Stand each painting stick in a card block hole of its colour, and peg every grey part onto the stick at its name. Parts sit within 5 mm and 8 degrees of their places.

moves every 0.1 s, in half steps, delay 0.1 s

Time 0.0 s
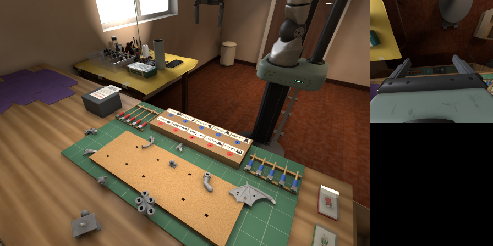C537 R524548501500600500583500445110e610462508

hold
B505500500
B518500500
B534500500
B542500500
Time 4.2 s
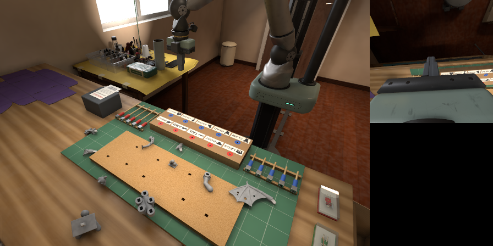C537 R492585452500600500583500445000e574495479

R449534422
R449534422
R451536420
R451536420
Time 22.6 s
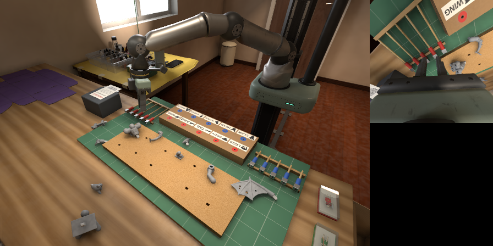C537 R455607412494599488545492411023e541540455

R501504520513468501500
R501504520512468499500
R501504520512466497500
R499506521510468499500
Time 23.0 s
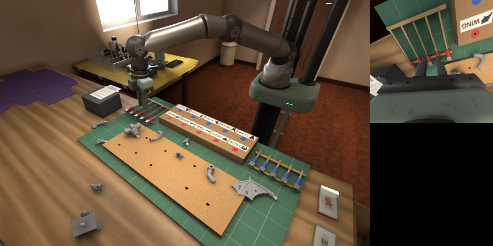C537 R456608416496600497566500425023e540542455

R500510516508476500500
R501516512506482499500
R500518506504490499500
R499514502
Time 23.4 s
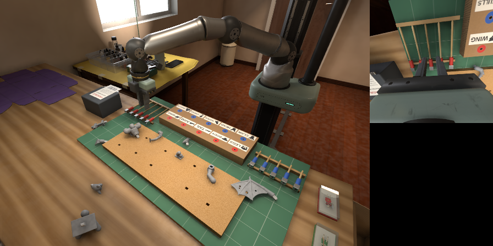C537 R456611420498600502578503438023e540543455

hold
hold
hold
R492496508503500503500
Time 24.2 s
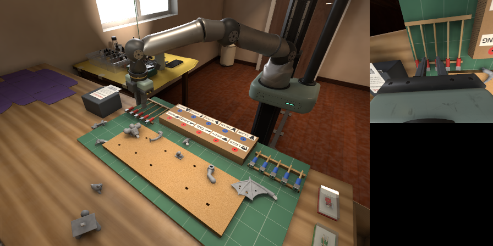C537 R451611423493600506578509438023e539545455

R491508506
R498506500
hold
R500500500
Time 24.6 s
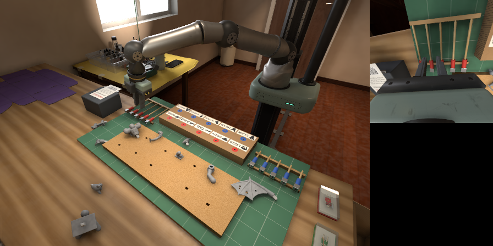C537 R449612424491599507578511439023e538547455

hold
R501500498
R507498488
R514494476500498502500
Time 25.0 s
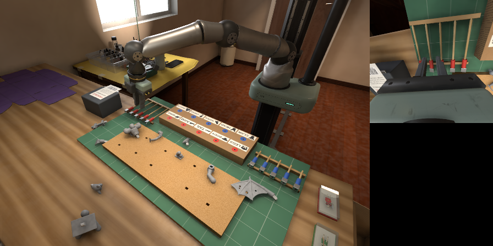C537 R450612424491599507578511438023e538547455

R526488454501496504500
R536484437501496504500
R542486428501496504500
R539488426
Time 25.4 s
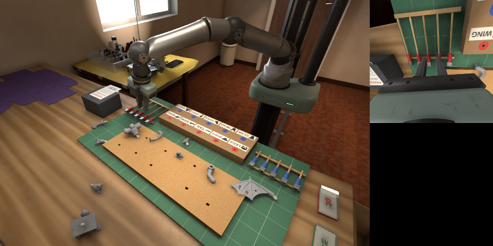C537 R456610413488599507579514441023e542543451

R532496440499498502500
R521508460499498502500
R510510481500498502500
R502512493
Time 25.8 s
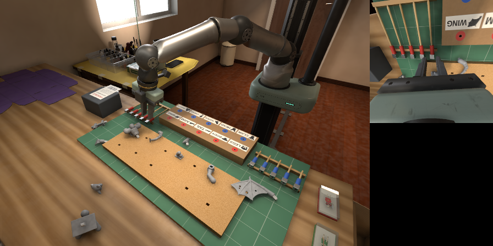C537 R462609401486599507580515442023e547541444

hold
hold
hold
R498506500503502503500
R498514500505502505500
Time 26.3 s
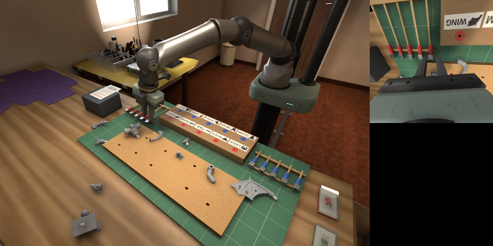C537 R462611401486599507580515442023e547542444

R499524502507502504500
R497528505507502504500
R497522503
R498514500
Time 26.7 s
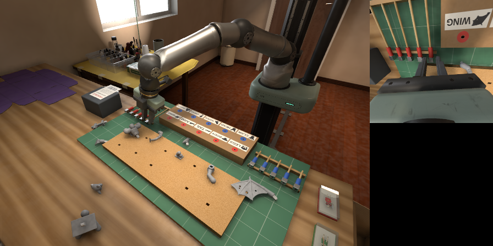C537 R461615402483598512578521442023e548544442

hold
R500502500
hold
R500500500500500500477
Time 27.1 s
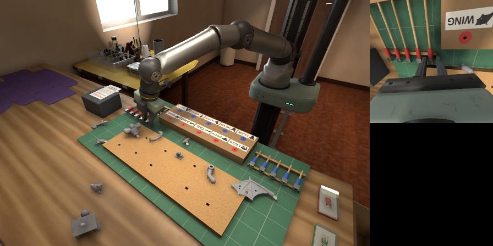C537 R461617402482598512578521442023e548545441

hold
hold
hold
hold
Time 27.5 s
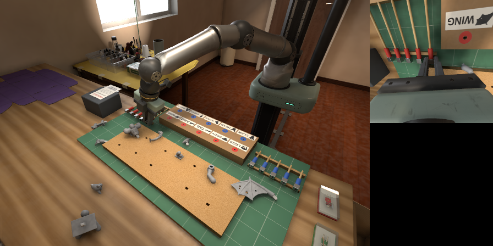C537 R461617402482598512578521442013e548545441

hold
R500492500
R500484500
R505468497497500503500
R513456493493500504500
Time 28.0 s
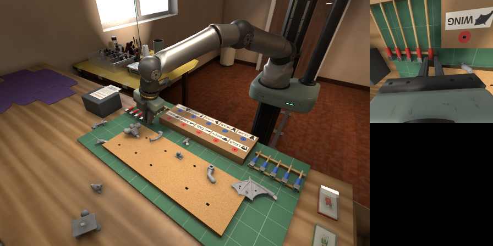C537 R461615402482598512578521442013e548544441

R527444483484500504500
R539444474475498506500
R548444469469498510500
R552450468468498512500
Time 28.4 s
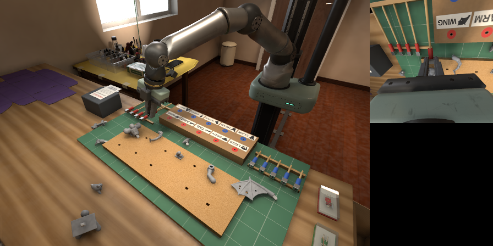C537 R466605398478598501578518440013e554529445

R552456468469500514500
R552458468467502515500
R552460468467502515500
R550464469469502516500
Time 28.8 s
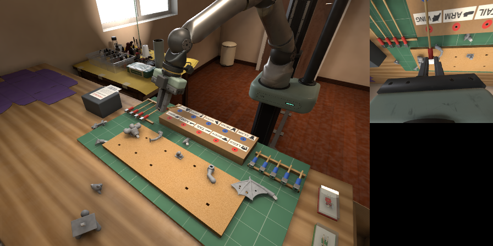C537 R478594391468592477576511436013e567510453

R550466469469502518500
R552466468469502518500
R552466470469504518500
R552468468469506518500
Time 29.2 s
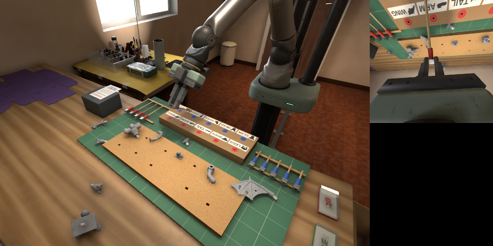C537 R489586384455579457574505433013e578499460

R554470468470506520500
R556472467472506521500
R556474469472506521500
R558474469472508521500
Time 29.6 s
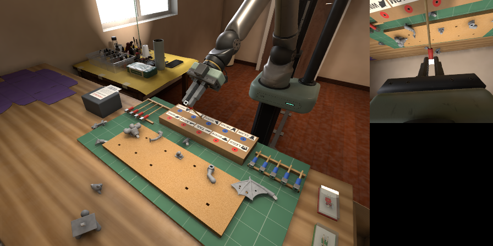C537 R501580377443560444570501429013e587494463

R560476468473508523500e531494486
R562480468475510525500e526500479
R562486470475512525500e523506469
R566488467477514524500e523512459
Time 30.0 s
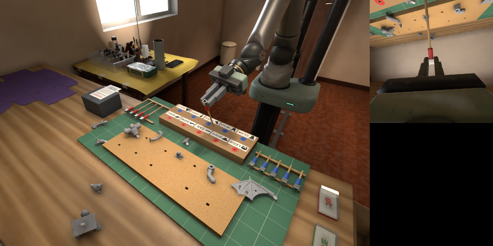C537 R514575370430536438566498425013e595492461

R566492469482518525500e523518451
R565496471484520525500
R562504474487520524500
R550512479491520521500
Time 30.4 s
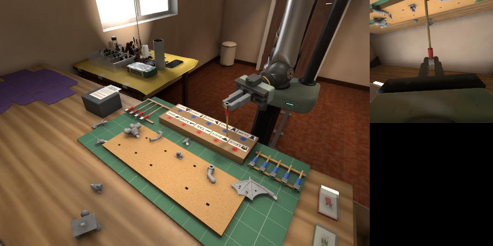C537 R529573363418513444556498417013e599496450

R536520487494516516500
R523526492496510509500
R509520496
R503514497
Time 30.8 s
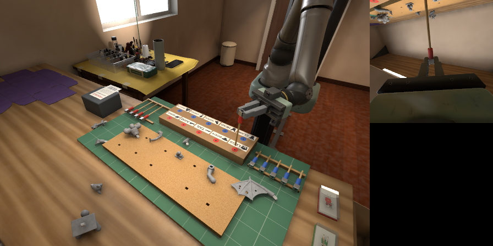C537 R538577360411501454546500411013e602503438

hold
hold
R498500500
hold
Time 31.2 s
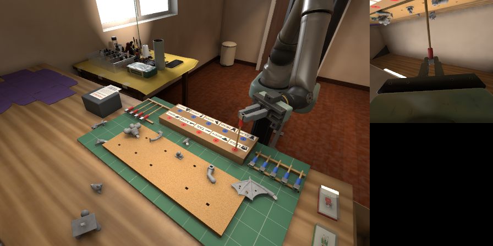C537 R538579360411501454546500411013e602504437

hold
hold
R500500500500494502500
R502500500499484504500
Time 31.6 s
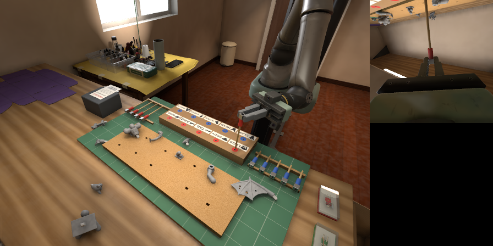C537 R538579360412500453547500412013e602504437

R502500500499476502500
R500500500500474500500
R499500502500474500500
R500504500500474500500
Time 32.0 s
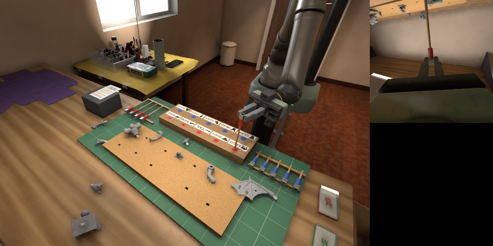C537 R538579360421499439561500421013e600503440

R502508500500478500500
R502510500500486500500
R500510500500492500500
R500512500500494500500
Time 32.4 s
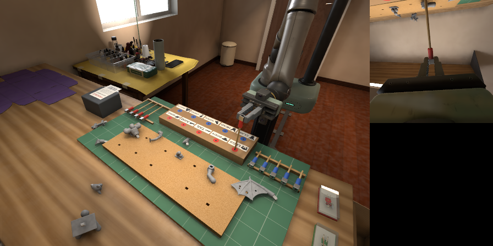C537 R538581360430499428572500430013e597502442

R500512500500492500500
R500512500500492500500
R498510500500494500500
R500510500500494500500
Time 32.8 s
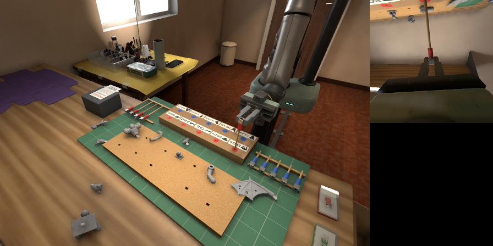C537 R538583360434499425575500434013e595503441

R500512500500494500500
R500512500500494500500
R500512500500494500500
R500510500500494500500
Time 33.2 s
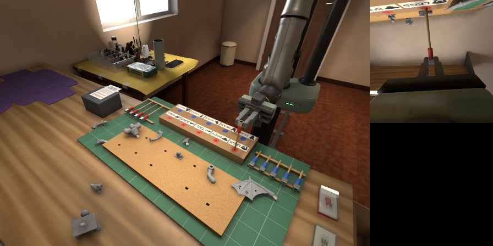C537 R538586360438499422578500438013e593504440

R500508500
R500506500
hold
hold
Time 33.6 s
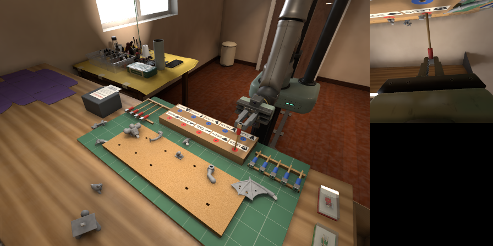C537 R538587360439499420580500439013e592505439

R500500500500500500512
hold
hold
R503500503
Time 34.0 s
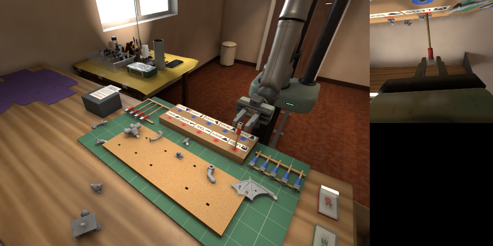C537 R538587360439499420580500439025e592505439

R506500507
R512500515
R519500524
R519500524
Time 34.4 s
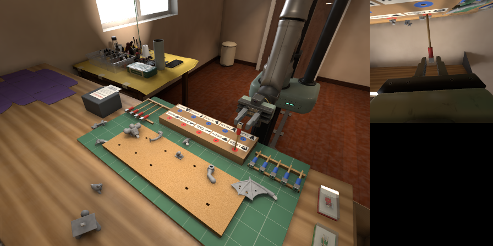C537 R540587362439499420580500439025e592505440

R515500517
R506500509
R503500503
hold
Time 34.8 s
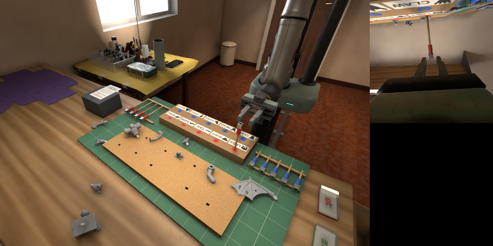C537 R543587366439499420580500439025e593504441

R500500500
hold
R500498500504500501500
R500496498509498502500
R499490494517496502500
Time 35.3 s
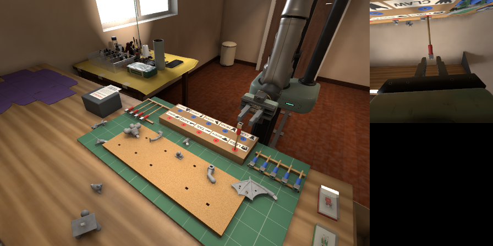C537 R543587366440500420580502440025e594503442

R498484492527494501500
R500482492532492502500
R500484492533490502500
R498486490534490504500
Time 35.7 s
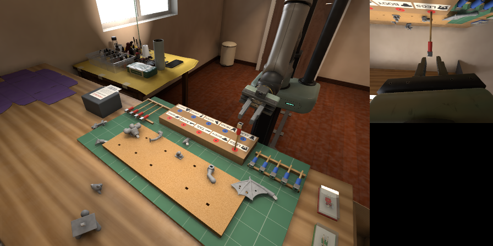C537 R543584364444516419582515445025e598497449

R500486492534488504500
R500488492534488504500
R499488494534488506500
R500492494534486506500
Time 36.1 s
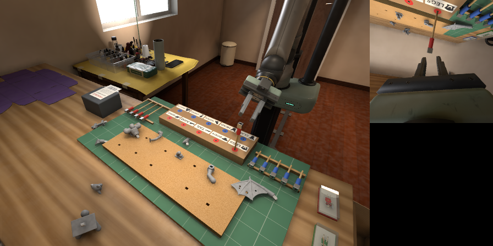C537 R542581362450535421586530459025e602492458

R499492494532486504500
R499492494532488504500
R499494494533486506500
R500494494533486506500
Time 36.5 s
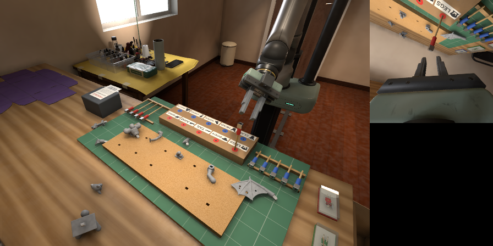C537 R542579361456552427588542477025e604490462

R497494497533486506500
R501494496533484506500
R498496499532486504500
R499498496532486504500
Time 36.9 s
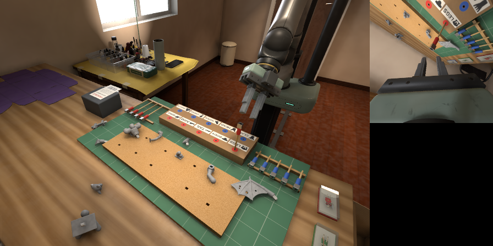C537 R542578360461568437587549499025e604490462

R499498496532486504500
R498498499532484504500
R500498498532484504500
R498498499532486504500
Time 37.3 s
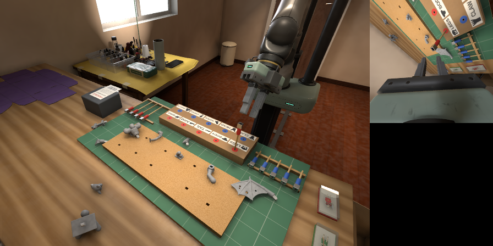C537 R542577359465580451584549521025e602491460

R500500498532484502500
R498500499532484502500
R498500499531484500500
R501500498533484500500
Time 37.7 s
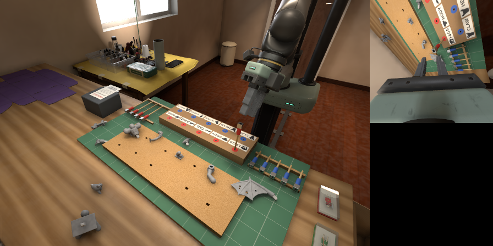C537 R541577359468589468580543542025e599494454

R498500500533486500500
R500502498532484498500
R498502499532484496500
R498502500532486496500
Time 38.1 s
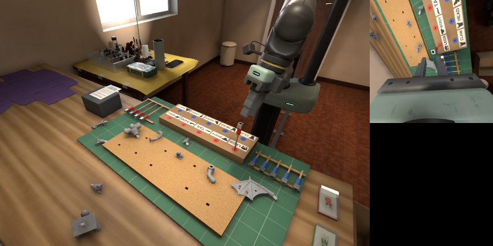C537 R541577359472595488574529561025e596499446

R500502500532486496500
R500504500530486495500
R496508501529486493500
R494516501523490494500
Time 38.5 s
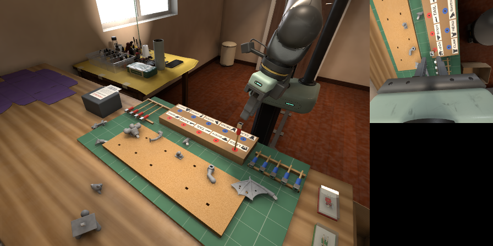C537 R541578359477597508567510574025e592507437

R494524501516494496500
R495522503510496498500
R497516503
R499510502
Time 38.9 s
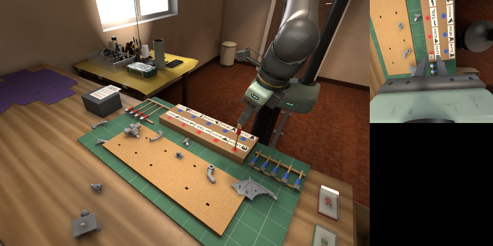C537 R540582359479596518564499577025e589514431

hold
hold
R498506500
R497512503
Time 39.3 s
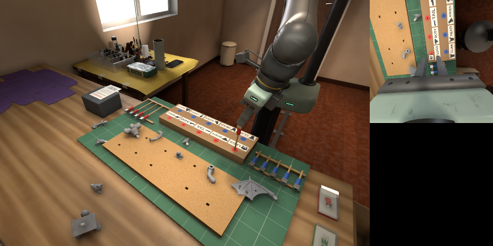C537 R540583360479596518564500577025e589514431

R495520503498500500500
R495524503
R495522505
R497514503
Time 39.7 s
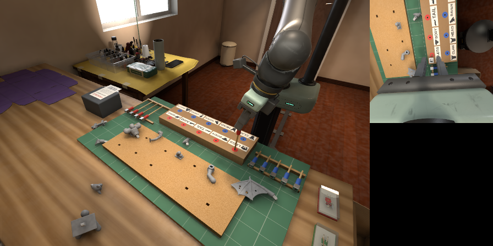C537 R538588360479596517564500577025e588514431

R499506502
R500502500
hold
R500500500500500500475
hold
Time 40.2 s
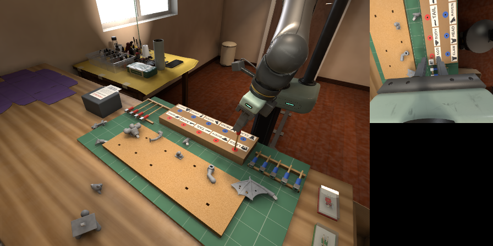C537 R538589361479596517564501577025e588514431

hold
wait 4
R500498500
R500492498
R500484498
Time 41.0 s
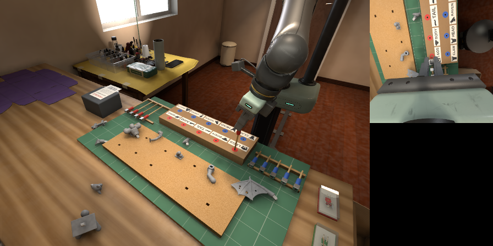C537 R538589361479596517564501577011e588514431

R500478500502498500500
R500472500
R500470500500500500500
R500472500
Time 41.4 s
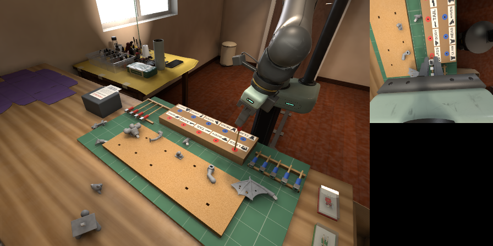C537 R538584361479596517563500578011e588514431

R500480500
R500488500
hold
hold
